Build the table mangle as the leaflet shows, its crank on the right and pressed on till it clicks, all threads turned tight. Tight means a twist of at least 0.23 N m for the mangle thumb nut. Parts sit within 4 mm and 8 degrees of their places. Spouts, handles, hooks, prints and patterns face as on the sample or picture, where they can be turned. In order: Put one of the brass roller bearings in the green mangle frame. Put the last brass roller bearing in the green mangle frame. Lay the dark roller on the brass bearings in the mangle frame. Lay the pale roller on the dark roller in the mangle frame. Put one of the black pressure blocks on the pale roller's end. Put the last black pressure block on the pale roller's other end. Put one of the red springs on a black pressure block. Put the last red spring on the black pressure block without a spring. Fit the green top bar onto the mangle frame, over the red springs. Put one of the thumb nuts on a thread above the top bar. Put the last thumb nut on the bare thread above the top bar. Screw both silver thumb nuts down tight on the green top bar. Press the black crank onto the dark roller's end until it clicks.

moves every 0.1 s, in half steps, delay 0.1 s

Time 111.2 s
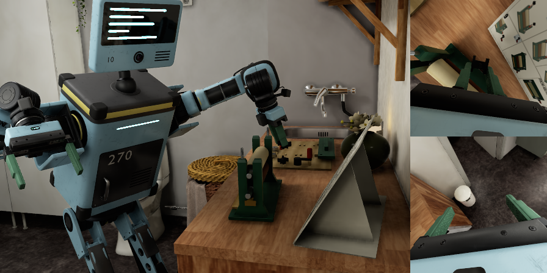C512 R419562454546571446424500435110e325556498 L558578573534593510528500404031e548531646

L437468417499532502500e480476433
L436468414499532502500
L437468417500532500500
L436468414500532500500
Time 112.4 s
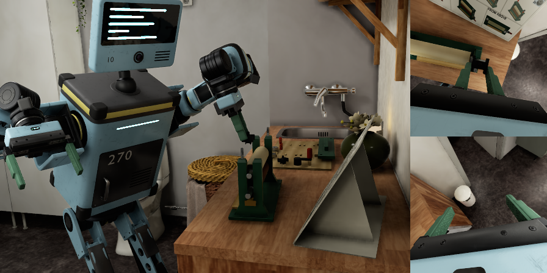C512 R419562454546571446424500435110e325556498 L527563532534594492476500403031e532522609

hold
hold
L501512503498500499500
L502524505
L502534505498500499500e510508508
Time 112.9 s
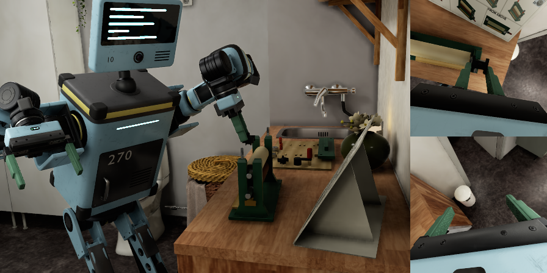C512 R419562454546571446424500435110e325556498 L527565532534594491476500403031e532522609

L501536503
L499536502
L500538500
L500538500
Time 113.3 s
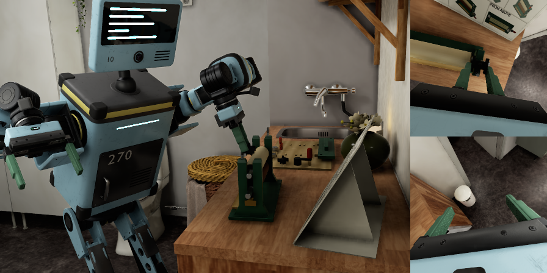C512 R419562454546571446424500435110e325556498 L527572533534593490476499403031e534525610

L500538500
L499538502
L499536502
L500530500
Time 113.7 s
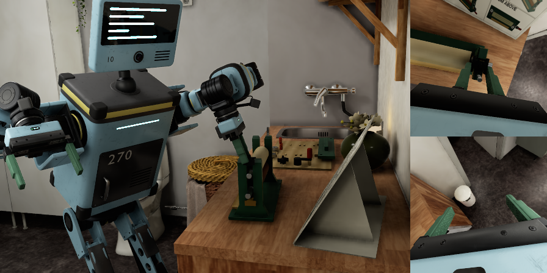C512 R419562454546571446424500435110e325556498 L527581533534593490476499403031e536529610

L500524500
L500518500
L500520500
hold
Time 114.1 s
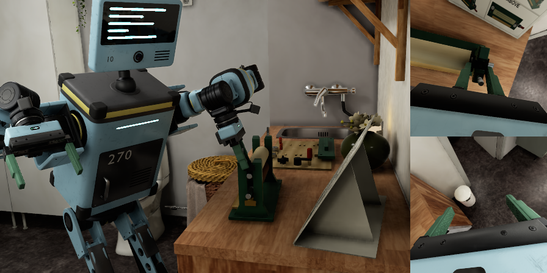C512 R419562455546571446424500435110e325556498 L527584533535593490476499403031e537531609

L500508500499500502497
hold
hold
hold
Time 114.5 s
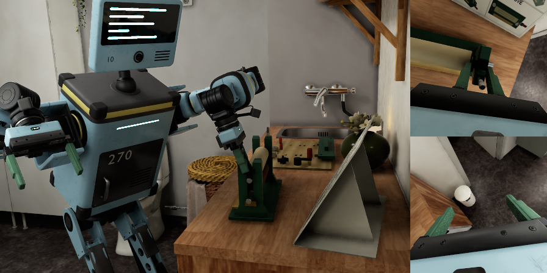C512 R419562454546571446424500435110e325556498 L527587533534593490476499403031e537532609

hold
L500500500500500500517
L500496500
L500482500
L500466500
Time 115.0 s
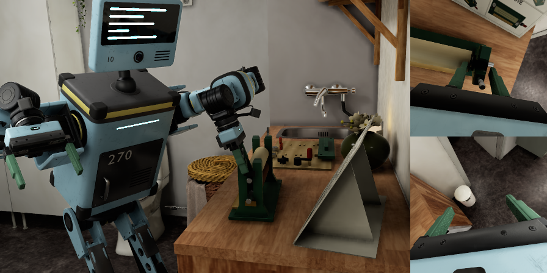C512 R419562454546571446424500435110e325556498 L527586533534593490476499403048e537532609

L500446500
L502432501
L507426505500504500500e490464511
L514432509501510503514e495468519
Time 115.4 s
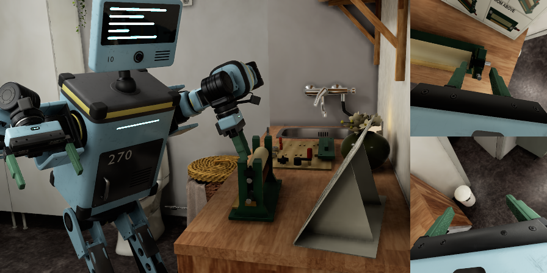C512 R419562454546571446424500435110e325556498 L528575533534593490476499403048e535527610

L528454523502520505500
L541480534504530508500
L545502540505536510500
L545516540507536511500
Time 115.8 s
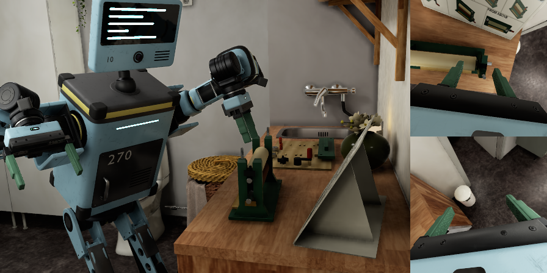C512 R419562454546571446424500435110e325556498 L533565537529595487462499407062e538524618

L541526539507536509500
L540530536507536509500
L542534537507536509500
L541538539508534507500
